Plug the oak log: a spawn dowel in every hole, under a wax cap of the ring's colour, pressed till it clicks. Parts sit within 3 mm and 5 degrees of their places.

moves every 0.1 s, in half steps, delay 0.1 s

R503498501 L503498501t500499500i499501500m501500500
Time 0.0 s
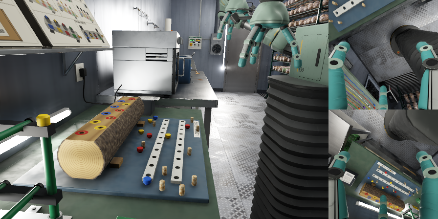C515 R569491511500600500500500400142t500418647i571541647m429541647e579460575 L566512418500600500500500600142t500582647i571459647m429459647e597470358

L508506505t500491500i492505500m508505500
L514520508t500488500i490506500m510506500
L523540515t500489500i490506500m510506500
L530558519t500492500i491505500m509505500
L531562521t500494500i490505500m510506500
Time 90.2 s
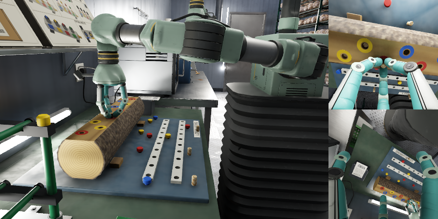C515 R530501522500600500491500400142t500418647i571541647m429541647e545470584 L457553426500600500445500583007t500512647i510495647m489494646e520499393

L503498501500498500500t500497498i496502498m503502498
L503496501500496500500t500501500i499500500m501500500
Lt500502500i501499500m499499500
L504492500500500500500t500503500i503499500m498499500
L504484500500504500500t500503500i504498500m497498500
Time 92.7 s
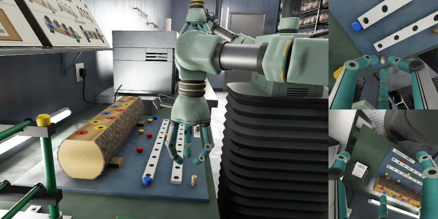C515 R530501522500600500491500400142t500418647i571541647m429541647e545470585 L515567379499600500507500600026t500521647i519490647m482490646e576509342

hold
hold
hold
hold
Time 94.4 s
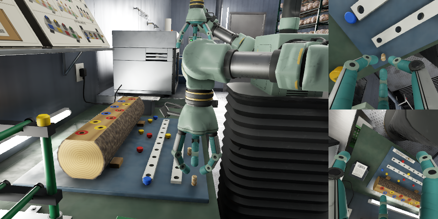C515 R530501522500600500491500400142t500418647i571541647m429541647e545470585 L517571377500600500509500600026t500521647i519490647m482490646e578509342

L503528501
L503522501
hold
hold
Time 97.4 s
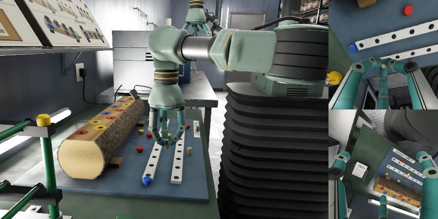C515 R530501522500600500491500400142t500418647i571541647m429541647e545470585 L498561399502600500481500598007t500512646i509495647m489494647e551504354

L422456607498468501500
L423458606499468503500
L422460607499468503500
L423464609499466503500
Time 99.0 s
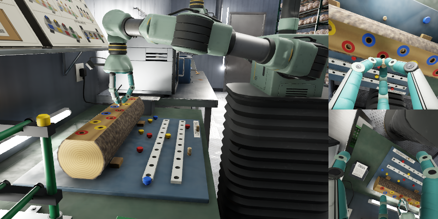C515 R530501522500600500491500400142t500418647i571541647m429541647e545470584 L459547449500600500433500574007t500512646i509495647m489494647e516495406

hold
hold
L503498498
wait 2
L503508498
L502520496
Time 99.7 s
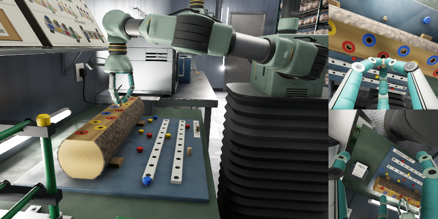C515 R530501522500600500491500400142t500418647i571541647m429541647e545470584 L459547448500600500433500574007t500512646i509495647m489494647e516495406

L502528496
L502528496i493505495m507505496
L503520498
L504514500
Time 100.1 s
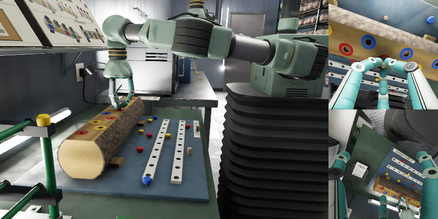C515 R530501522500600500491500400142t500418647i571541647m429541647e545470584 L459552448500600500433500574007t500512646i509495647m489494646e516497405

hold
hold
hold
hold
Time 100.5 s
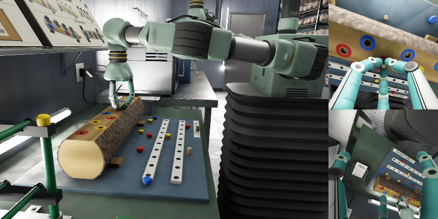C515 R530501522500600500491500400142t500418647i571541647m429541647e545470584 L459553448500600500433500574007t500512646i509495646m489494646e515499404

L502498499500496500500t500497498i496502498m503502498
Lt500499500i499500500m501500500
L502496499t500501500i501499500m499499500
L504494500500500500500t500503500i503499500m498499500
L506484499500504500500t500504500i504498500m497498500
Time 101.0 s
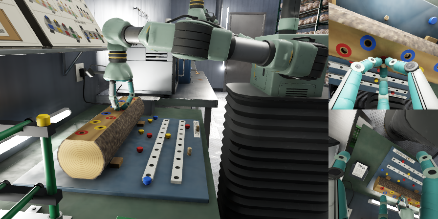C515 R530501522500600500491500400142t500418647i571541647m429541647e545470584 L459553448500600500431500573010t500513647i510495647m488494647e515499405

L510476497500506500500t500508500i507496500m494496500
L522478489500512500500t500506500m495497500
L537486480500516500500i505497500
L558496468500522500500
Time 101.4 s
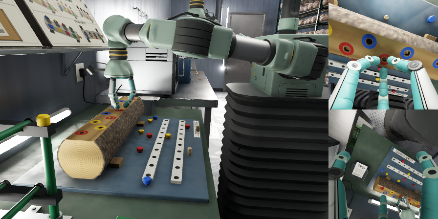C515 R530501522500600500491500400142t500418647i571541647m429541647e545470584 L460551447500600500433500575022t500520647i516492646m483491647e516497404

L577500457500524500500
L598504446500528500500e540514402
L614508437499530498500i500499500
L624514431499532498500
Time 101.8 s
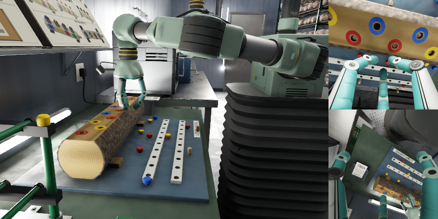C515 R530501522500600500491500400142t500418647i571541647m429541647e545470584 L471551442499600500444500583026t500521647i518490646m482490647e521497391

L628520429499532498500
L627528432501532497500
L625536433501530497500
L620544436501530497500
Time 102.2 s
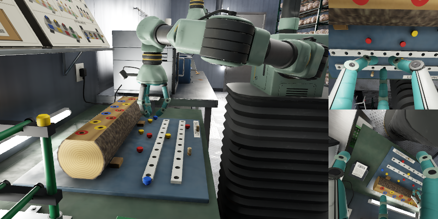C515 R530501522500600500491500400142t500418647i571541647m429541647e545470584 L493555429500600500461500592026t500521647i518489647m482490647e534501370

L613548440500528500500
L598550449500526500500
L582548458500522500500
L563542469499518498500
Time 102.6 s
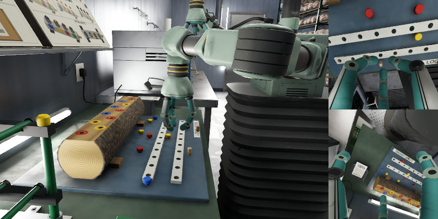C515 R530501522500600500491500400142t500418647i571541647m429541647e545470584 L509561421499600500474500597026t500521647i518489647m482490647e544505360

L546532480499514498500
L528518488
L514508496500504500500
hold
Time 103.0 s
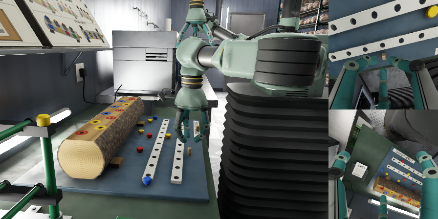C515 R530501522500600500491500400142t500418647i571541647m429541647e545470584 L518568417500600500483500599026t500521647i518489647m482490647e550508355

hold
L503496501
hold
L501504502
L500516504
L500530504
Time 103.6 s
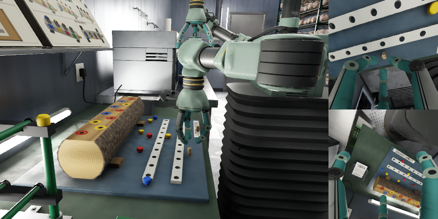C515 R530501522500600500491500400142t500418647i571541647m429541647e545470584 L518568416500600500483500599026t500521647i518489647m482490647e551508354

L502536503
L504532502
L504526502
L503516501
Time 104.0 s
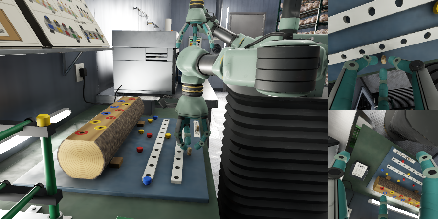C515 R530501522500600500491500400142t500418647i571541647m429541647e545470584 L518574417500600500483500599026t500521647i518489647m482490647e550511355

hold
L501500502
hold
hold
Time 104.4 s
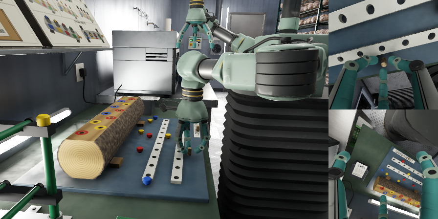C515 R530501522500600500491500400142t500418647i571541647m429541647e545470584 L518576417500600500483500599026t500521647i518489647m482490647e550512355

hold
hold
L502496503
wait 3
L501498502
hold
hold
Lt500495500i496503500m505502500
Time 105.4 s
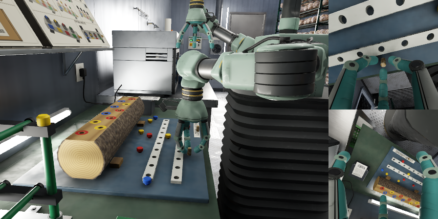C515 R530501522500600500491500400142t500418647i571541647m429541647e545470584 L518576417500600500483500599026t500521647i518489647m482490647e550512355

hold
Lt500495500m505502500
Lt500495500i495502500m505503500
Lt500495500i496502500m505503500
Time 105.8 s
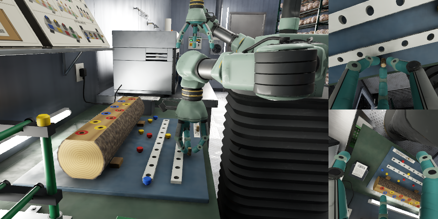C515 R530501522500600500491500400142t500418647i571541647m429541647e545470584 L518576417500600500483500599015t500515647i514492647m487492647e550512355

Lt500495500i496502500m505503500
Lt500495500i495503500m505503500
Lt500498499i497502498m503502498
Lt500496497i493504496m507504495
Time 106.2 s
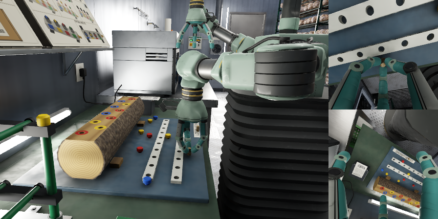C515 R530501522500600500491500400142t500418647i571541647m429541647e545470584 L518576417500600500483500599009t500512647i511493648m490494648e550512355

Lt500494496i492505495m509505494
L501490502
L503478501i493504496m507504496
L498468504500502500500
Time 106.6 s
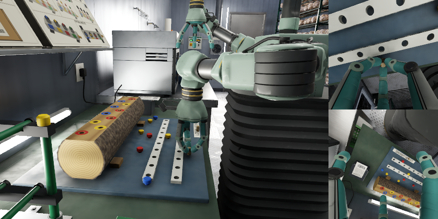C515 R530501522500600500491500400142t500418647i571541647m429541647e545470584 L518575417500600500483500599008t500512646i511494647m491494646e550511355

L488464507
L470462513500504500500
L448458519500506500500
L426452525500508500500
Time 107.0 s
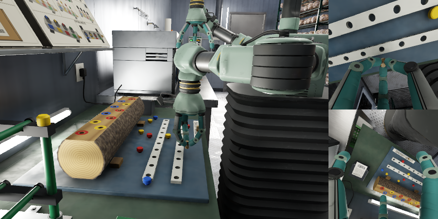C515 R530501522500600500491500400142t500418647i571541647m429541647e545470584 L515570418500600500485500599008t500512646i511494646m490494646e549510356

L407448532500510500500
L393444535500510500500
L385440538500510500500
L382438540501510502500
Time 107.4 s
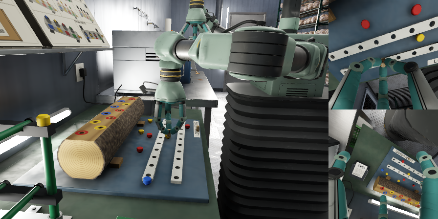C515 R530501522500600500491500400142t500418647i571541647m429541647e545470584 L500563422501600500490500599008t500512646i511494646m490494646e540505363

L382438540501510502500
L383440542501510502500
L380442541501510502500
L381448543499510503500
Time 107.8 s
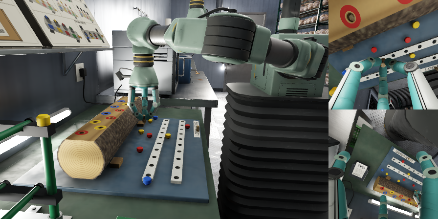C515 R530501522500600500491500400142t500418647i571541647m429541647e545470584 L478552429501600501496499600008t500512646i511494646m490494646e528497379

L383458542499510503500
L391468539499510503500
L404480534499508503500
L421488528499508503500
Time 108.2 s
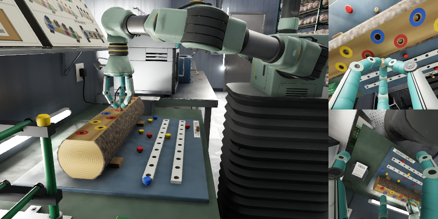C515 R530501522500600500491500400142t500418647i571541647m429541647e545470584 L461547435501600501501499600008t500512646i511494646m490494646e521493393

L441496521497506502500
L461498516
hold
L493498504
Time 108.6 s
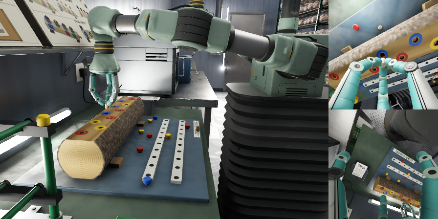C515 R530501522500600500491500400142t500418647i571541647m429541647e545470584 L451546438501600500504500600008t500512646i511494646m490494646e516492408

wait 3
L504498500
hold
L506504499
L505516497
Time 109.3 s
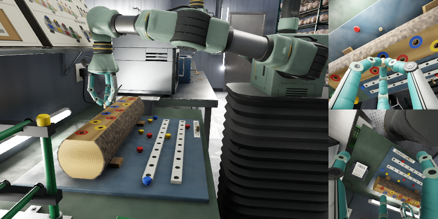C515 R530501522500600500491500400142t500418647i571541647m429541647e545470584 L450546438500600499504501600008t500512646i511494646m490494646e515492410

L505528497
L505532497
L506526499
L504518500
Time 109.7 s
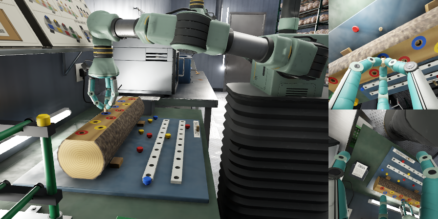C515 R530501522500600500491500400142t500418647i571541647m429541647e545470584 L450550438500600499504501600008t500512646i511494646m490494646e515495409

L504510500
hold
L504500500
hold
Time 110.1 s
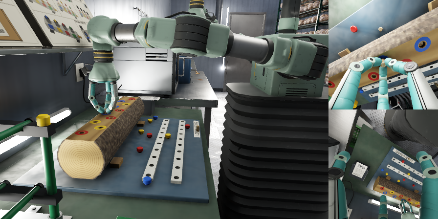C515 R530501522500600500491500400142t500418647i571541647m429541647e545470584 L450553438500600499504501600008t500512646i511494646m490494646e515496408

hold
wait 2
L506498499
hold
hold
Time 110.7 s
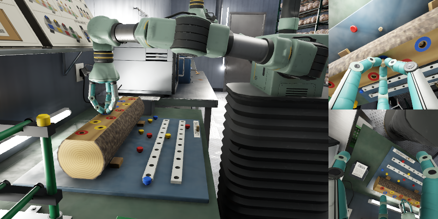C515 R530501522500600500491500400142t500418647i571541647m429541647e545470584 L451553438500600500504500600007t500512646i511494646m490494646e515496408

Lt500496498i495503497m504503498
hold
hold
L504498500500498500500t500498499i498502499m502502499
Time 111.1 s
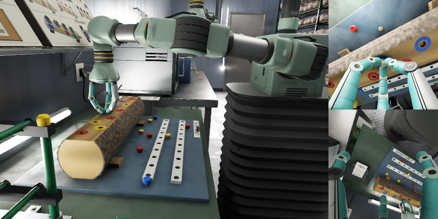C515 R530501522500600500491500400142t500418647i571541647m429541647e545470584 L451553438500600500504500600008t500512646i511494646m490495647e515496408

L504498500500494500500t500499500i500500501m501500500
L504498500500496500500t500501500i501499500m499499500
L504494500t500503500i502498500m498498500
L504484500500502500500t500504499i503498499m496498499
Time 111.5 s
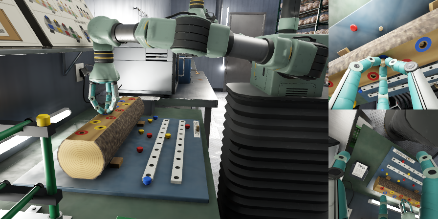C515 R530501522500600500491500400142t500418647i571541647m429541647e545470584 L451553438500600500502500600010t500513647i512493647m489494647e515496408

L508476502t500507500i506497500m493496500
L521478508500498500500i505497500
L539486514500494500500
L559494521500488500500t500502500
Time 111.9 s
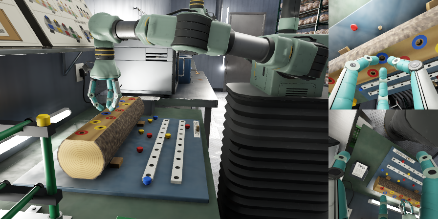C515 R530501522500600500491500400142t500418647i571541647m429541647e545470584 L452551438500600500503500600023t500520647i517490646m483490647e515495407

L579496527500484500500
L601498538500482500500
L617500544500480500500e516512449
L629504549500480500500e513522455
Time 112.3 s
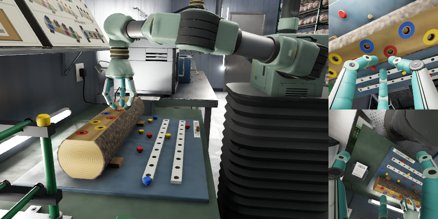C515 R530501522500600500491500400142t500418647i571541647m429541647e545470584 L464550443500600499494501600026t500521646i518489646m482490647e518494399

L633508551500480500500e508526467
L635512550499480498500
L635516550501480497500
L634522549501480497500
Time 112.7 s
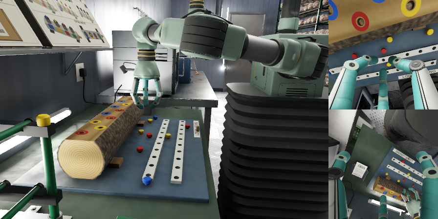C515 R530501522500600500491500400142t500418647i571541647m429541647e545470584 L485552452499600499483501599026t500521646i518489646m482490647e520497392

L634526549502480499500
L631532548500480500500
L630538546500480500500
L624542545502482499500
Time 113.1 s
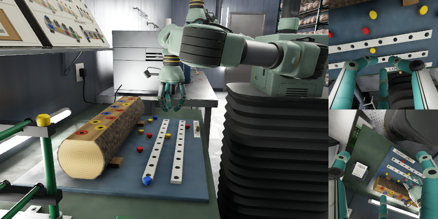C515 R530501522500600500491500400142t500418647i571541647m429541647e545470584 L506557460500600499472501596026t500521646i518489646m482490647e520502391

L615546541502482499500
L600542536502484499500
L585540529502484499500
L567532523502488499500
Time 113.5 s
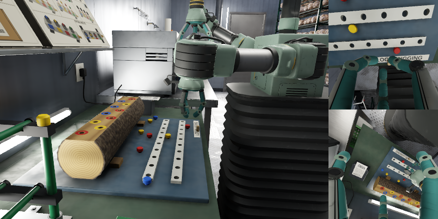C515 R530501522500600500491500400142t500418647i571541647m429541647e545470584 L523564467500600500463500593026t500521646i518489646m482490647e517510397

L551524516500490500500
L531514509
L516506504
hold
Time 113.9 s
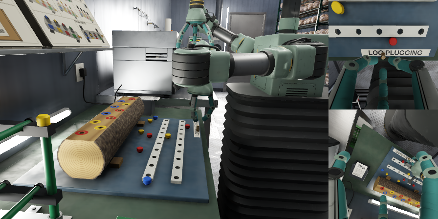C515 R530501522500600500491500400142t500418647i571541647m429541647e545470584 L531568470500600500459500591026t500521646i518489646m482490647e515515402

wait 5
L499498498
hold
hold
hold
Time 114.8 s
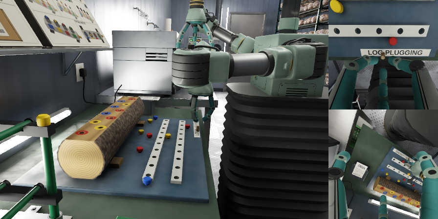C515 R530501522500600500491500400142t500418647i571541647m429541647e545470584 L531568470500600500458500591026t500521646i518489646m482490647e515515402

hold
L502510499
L502524499
L503536498
L503536498
